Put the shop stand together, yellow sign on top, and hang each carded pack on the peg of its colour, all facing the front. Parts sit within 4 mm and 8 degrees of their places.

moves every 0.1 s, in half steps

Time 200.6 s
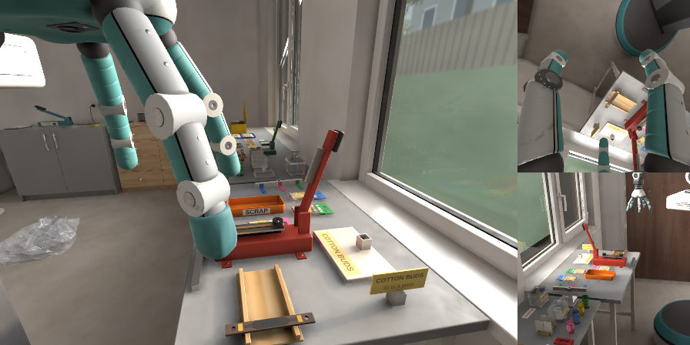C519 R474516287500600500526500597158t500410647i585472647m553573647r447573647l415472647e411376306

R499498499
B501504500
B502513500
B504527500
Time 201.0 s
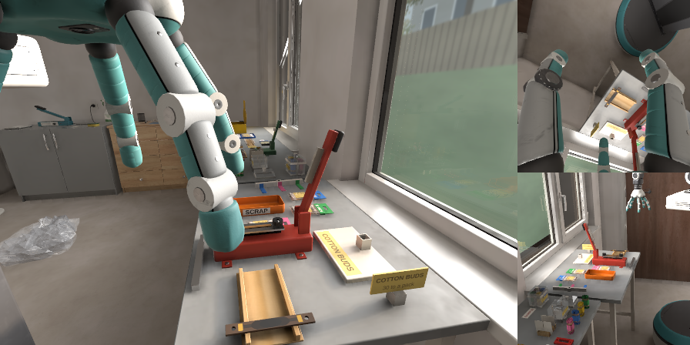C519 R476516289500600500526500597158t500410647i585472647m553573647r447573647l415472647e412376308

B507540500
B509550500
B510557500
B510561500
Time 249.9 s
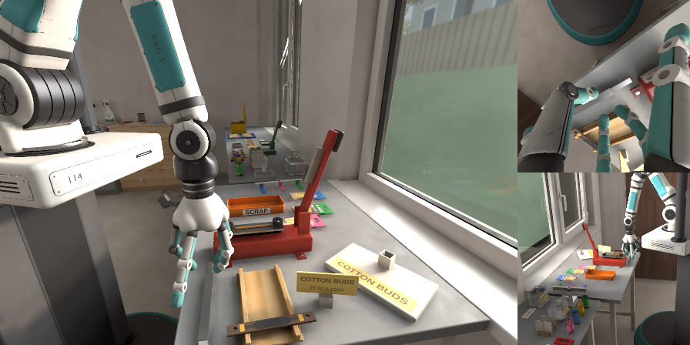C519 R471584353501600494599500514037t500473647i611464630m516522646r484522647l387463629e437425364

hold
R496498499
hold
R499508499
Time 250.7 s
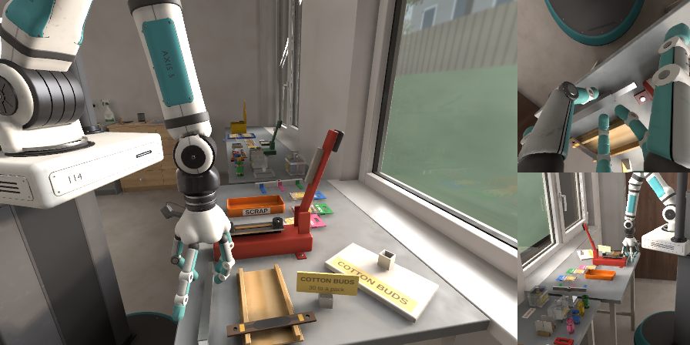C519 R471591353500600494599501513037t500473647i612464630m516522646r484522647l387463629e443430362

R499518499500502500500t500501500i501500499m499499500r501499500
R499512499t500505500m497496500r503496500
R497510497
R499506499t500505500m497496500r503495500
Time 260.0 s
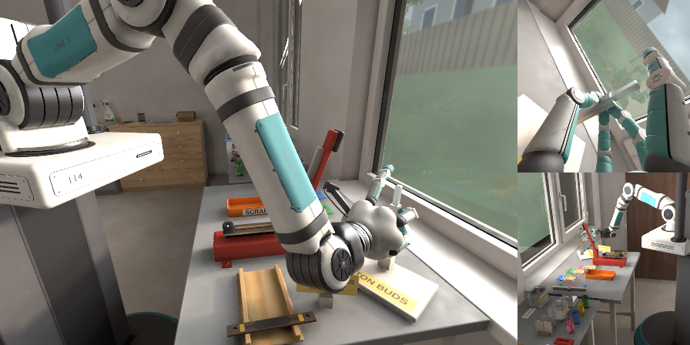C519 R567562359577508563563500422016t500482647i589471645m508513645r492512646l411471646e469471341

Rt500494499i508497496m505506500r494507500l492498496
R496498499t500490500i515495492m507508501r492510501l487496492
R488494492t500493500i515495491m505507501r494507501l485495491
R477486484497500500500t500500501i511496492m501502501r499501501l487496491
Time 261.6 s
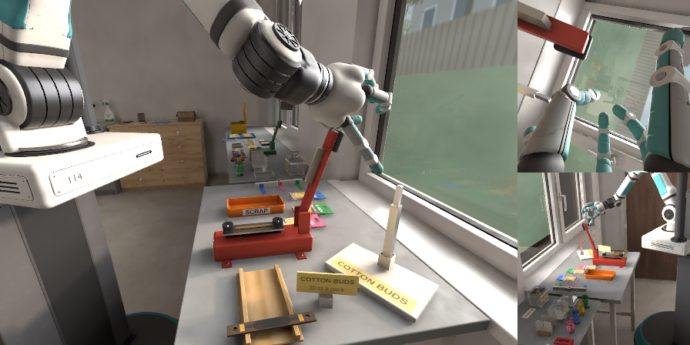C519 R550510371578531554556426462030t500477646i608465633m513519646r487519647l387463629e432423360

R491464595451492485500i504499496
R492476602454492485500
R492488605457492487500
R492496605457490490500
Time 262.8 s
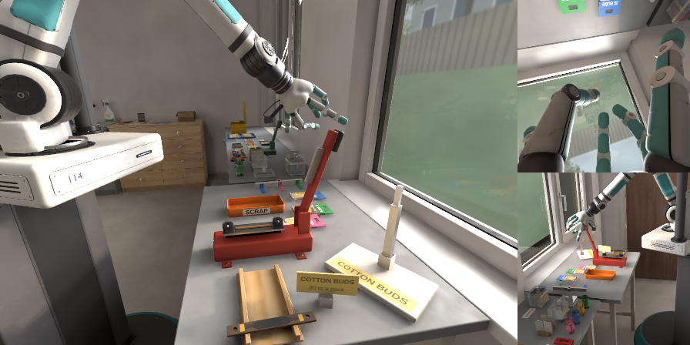C519 R543523435569564532543427553030t500477646i609465633m513519646r487519647l387463629e424419385

R487562575464480510500
R487568578464478513500
R490570578464476515500
R490568578465474520500
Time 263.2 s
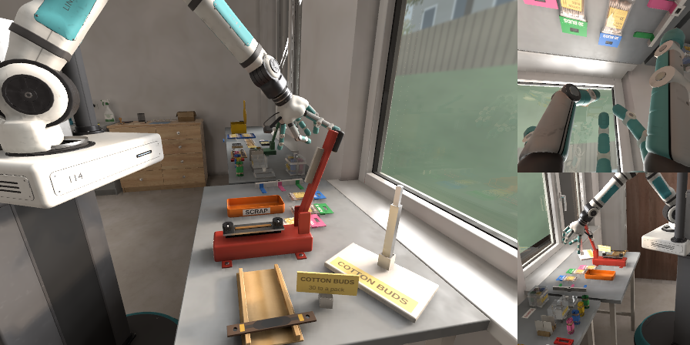C519 R541538452557579523539450577030t500477646i609465633m513519646r487519647l387463629e433426396

R493568578467472521500
R496568578467470521500
R496568578468468522500
R493566578473466524500
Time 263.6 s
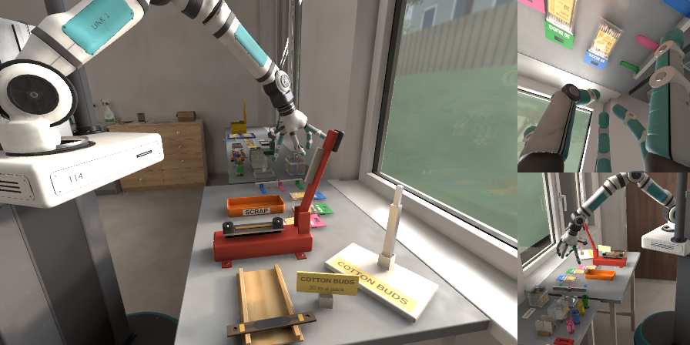C519 R540554469539591513525476594030t500477646i609465633m513519646r487519647l387463629e444439410

R488566577475464526500
R483566574477462528500
R476568570480460528500
R468566566484458529500
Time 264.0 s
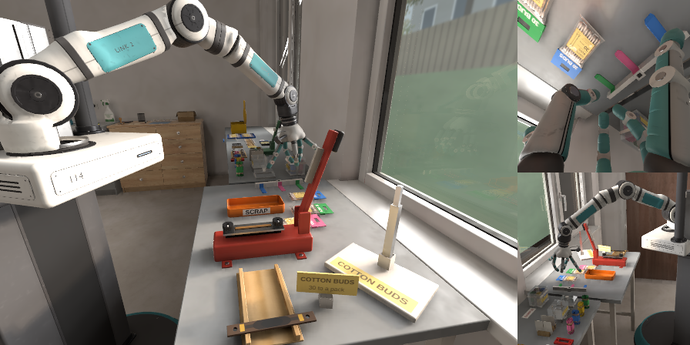C519 R535570485516599504499496600030t500477646i609465633m513519646r487519647l387463629e453460423

R464562554488462527500
R465556541492468523500
R475546523496480516500
R488534510
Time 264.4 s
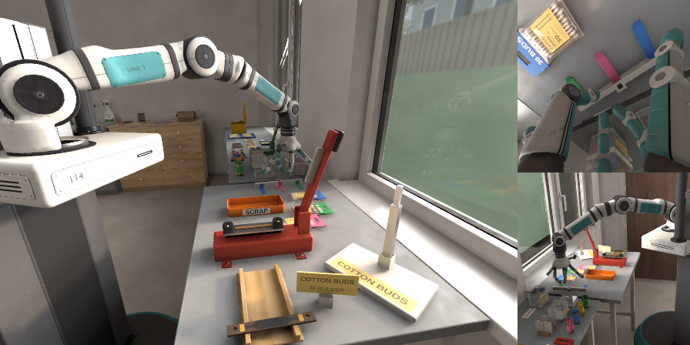C519 R529582493500600500480500598030t500477646i609465633m513519646r487519647l387463629e457479430

R496518502500498500500
hold
R497500497
hold
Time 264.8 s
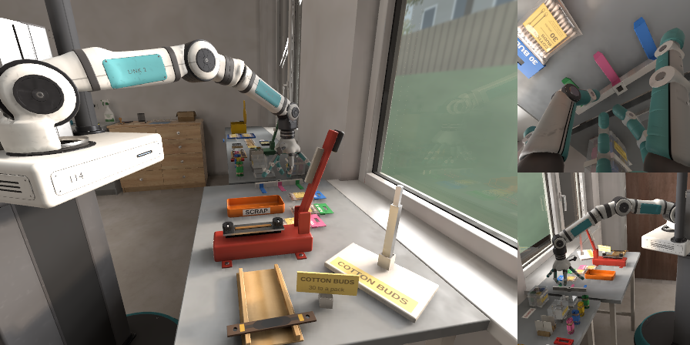C519 R529584493500600500479500598030t500477646i609465633m513519646r487519647l387463629e457481431

R499498499
R499504499
R499516499
R499526499
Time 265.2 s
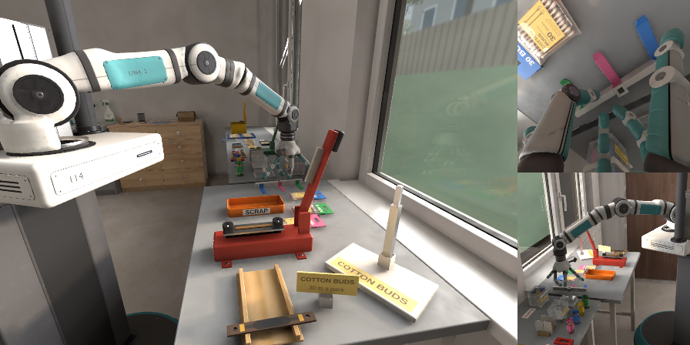C519 R529586493500600500480500598030t500477646i609465633m513519646r487519647l387463629e457483431

R499530499
R499526499
R496518499i504498496r501499499
R497512500t500504500m498497500r503496499
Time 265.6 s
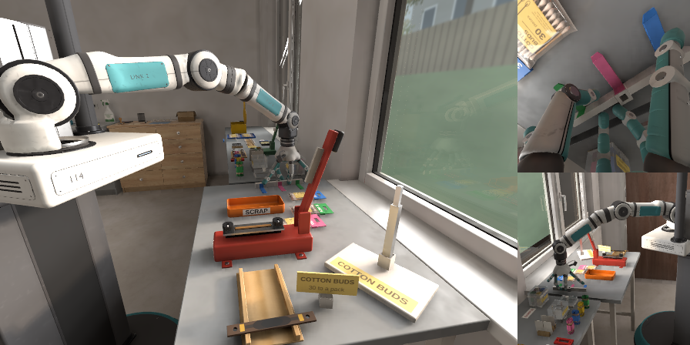C519 R529592493500600500480500598029t500477646i609465633m513519646r487518647l387463629e458487431

R499510499m498496500r503496500
R499506499t500504500m497496500r503496500
Rt500505500m497496500r503496500
Rm497496500r503496500
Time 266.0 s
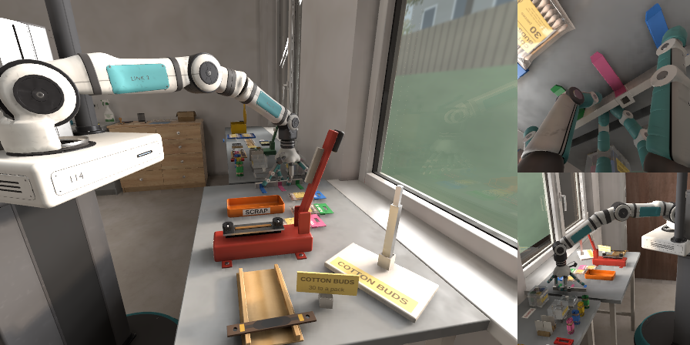C519 R529593493500600500480500598018t500483646i610464632m510514647r490514647l387463629e458489432

Rt500505500m497496500r503496500
Rt500505500m497496500r503496500
Rt500505500m497496500r503495500
Rt500502499m499498499r502497499
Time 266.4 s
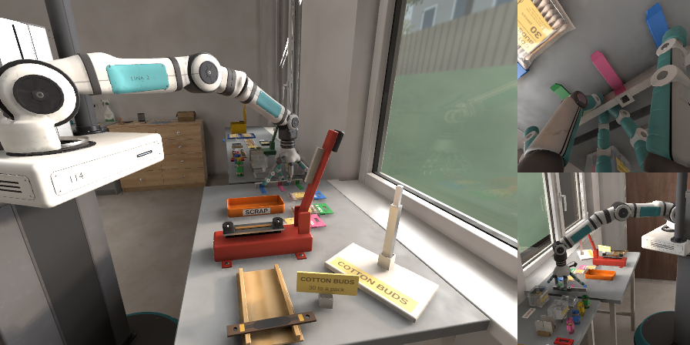C519 R529593493500600500480500598011t500486648i610464632m508511648r492511648l387463629e458489432

R497498497501500501500t500513492i501500499m493490493r507489492l502501502
Rt500523483i498501502m488482485r513482484l505502504
Rt500528478i495502504m485479481r515479480l507502506
Ri494502505m486480483r514479482l506502505
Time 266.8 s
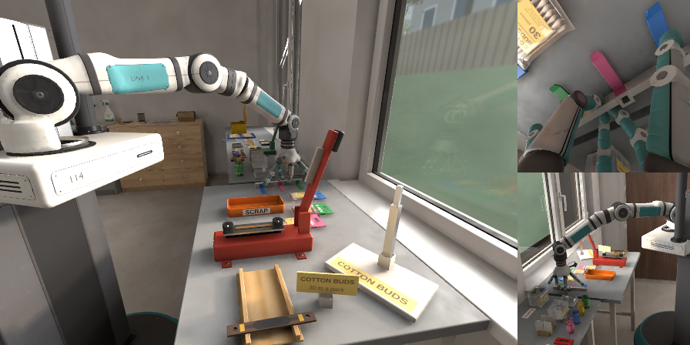C519 R529593493500600501480499598007t500488646i606466635m506510646r494510646l393465634e458489431

Rt500527480i494502504l506502505
Ri494502504m487479483l506502505
Ri495502503l506502504
Ri494502504r513478482l506502504
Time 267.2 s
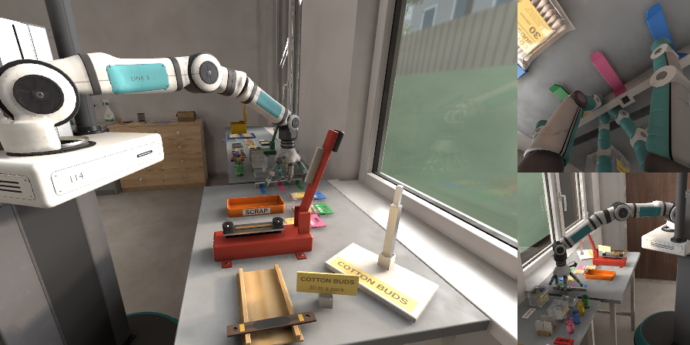C519 R529593493500600501480499598007t500488646i599468640m506510646r494510646l400468640e458489431

Ri493502504l503501502
Rl505501503
R497494497
Ri497501502l503501502
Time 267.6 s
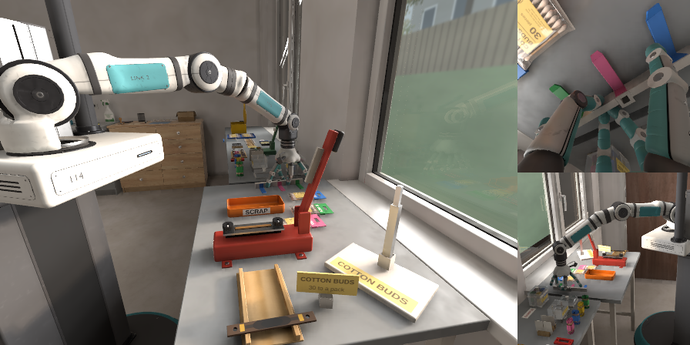C519 R529593493500600501480499598007t500488646i593470643m506510646r494510646l405469643e458489431

hold
R499494499
R499482499
R498464493
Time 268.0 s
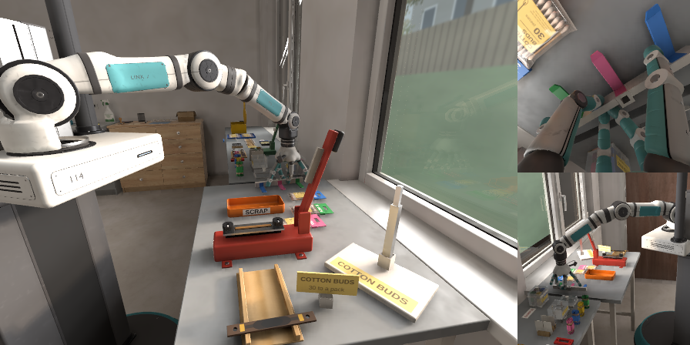C519 R529591493500600501480499598007t500488646i591470645m506510646r494510646l405469643e458488431

R498450476500506500500i501500499
R498442455499510501500
R500442432499516501500
R500444418499518501500i498500500m488479483
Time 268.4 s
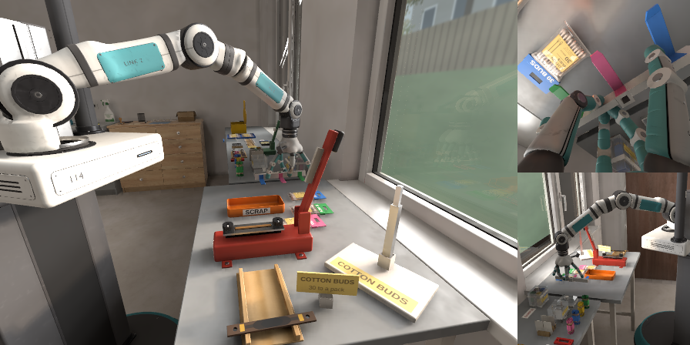C519 R529580482499600500489500599007t500488646i592470644m506510646r494510646l405469643e458473426

R497444412499520501500
R496444414499520501500
R494444415500518500500
R493446420500518500500t500526480i499501501r512477482
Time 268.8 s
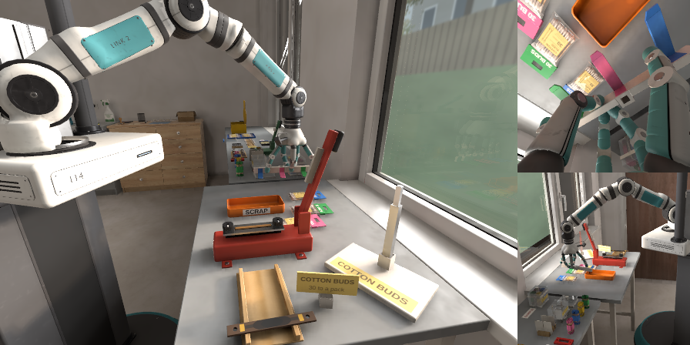C519 R529568464499600501503499600007t500488646i589471644m506510646r494510646l405469643e455456416

R495452429500516500500
R497462442500512500500
R496472458500510500500
R495482473
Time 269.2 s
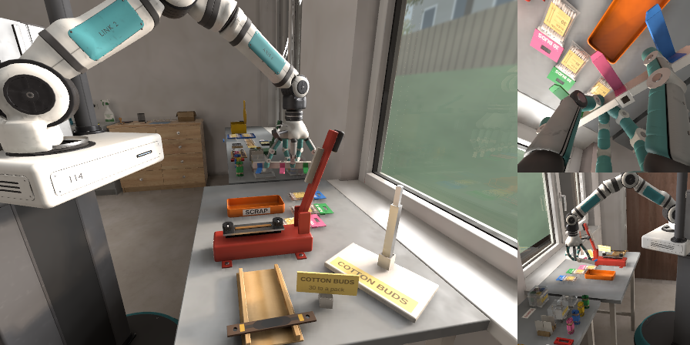C519 R528561453500600501512499599007t500488646i589471645m506510646r494510646l405469643e452446409

R497490489
hold
hold
hold
B502500500
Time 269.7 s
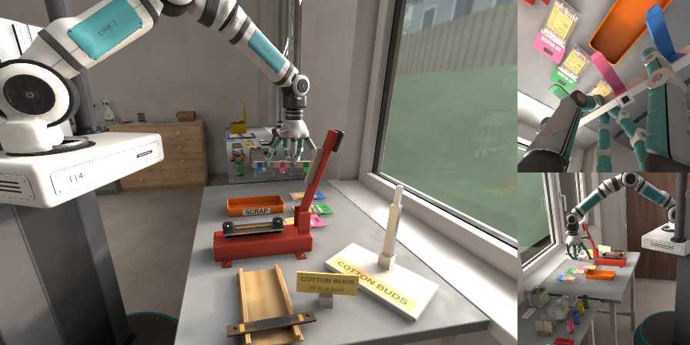C519 R528561452500600501512499599007t500488646i589471645m506510646r494510646l405469643e452445408

B509500500
Rm489478483 B520500500
B526500500
B523500500
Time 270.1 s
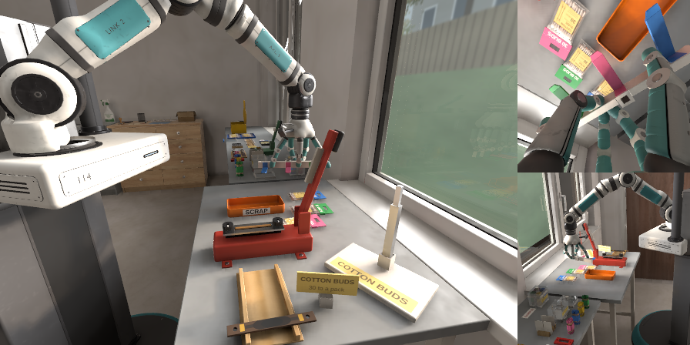C519 R535560450500600501512499599007t500488646i589471645m507510646r494510646l405469643e459446406

B512500500
hold
Rr511477482
hold
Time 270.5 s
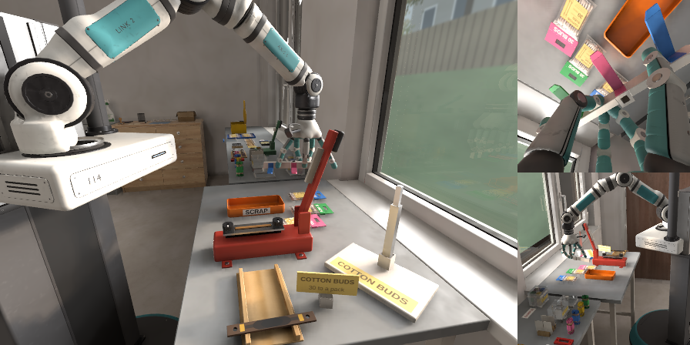C519 R537560450500600501512499599007t500488646i589471645m507510646r494510646l405469643e461445405

hold
hold
hold
hold
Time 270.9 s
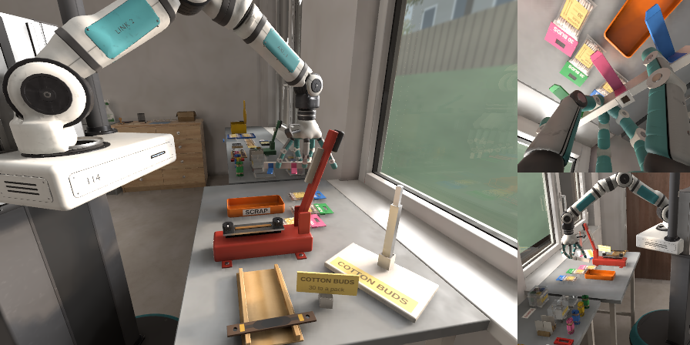C519 R538561449499600501512499599007t500488646i589471645m506510646r494510646l405469643e462446405

R507490487500502500500
R519484474499506501500
R534474458499510501500
R545466446497512500500
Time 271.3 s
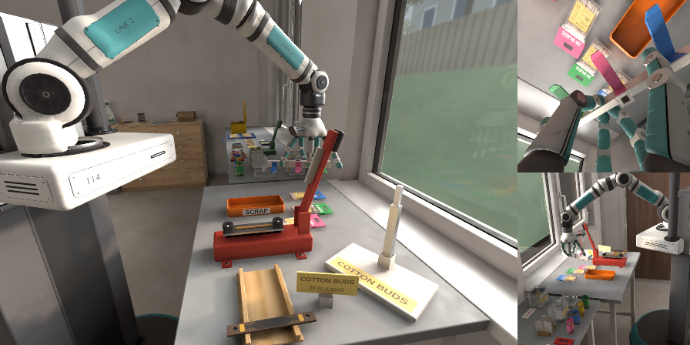C519 R542558444499600500516500599007t500488646i589471645m506510646r494510646l405469643e463446403

R552458436496514502500
R557454430494518503500
R561454426496518502500
R561456423496518499500
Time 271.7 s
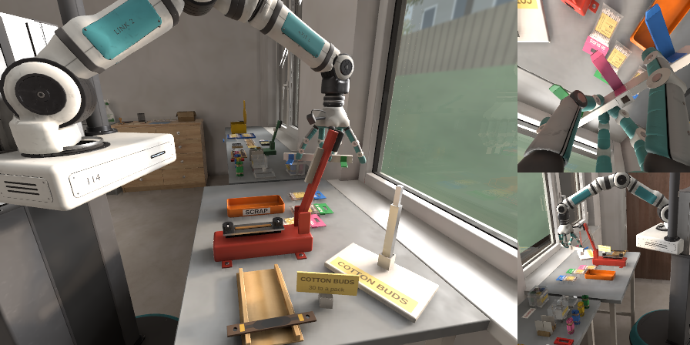C519 R555549430497600498528503596007t500488646i589471645m506510646r494510646l405469643e468448397

R561460420496518499500
R559466419496518499500
R561476417498518496500t500527480m490478484r510476483
R558482415500518494500
